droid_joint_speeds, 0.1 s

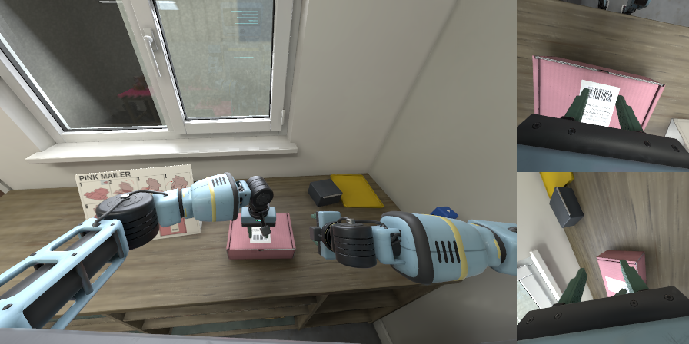R joints 86 47 -100 132 27 -80 1, 432 -167 202, 65 4 -76, -76 -3 -65, 60. L joints 81 10 -90 75 75 -83 68, 463 13 108, -7 0 -100, -4 100 0, 49. Torso joints 503. Base. Camera 119 2 679, 78 3 -63, 3 -100 0

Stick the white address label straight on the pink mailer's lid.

[0.00, 0.02, 0.00, 0.00, 0.00, 0.02, -0.01, 0.45, 0.20, 0.49, 0.08, 0.44, 0.10, -0.12, -0.07, 0.46, -0.001, 0.000, 0.000, 0.00]
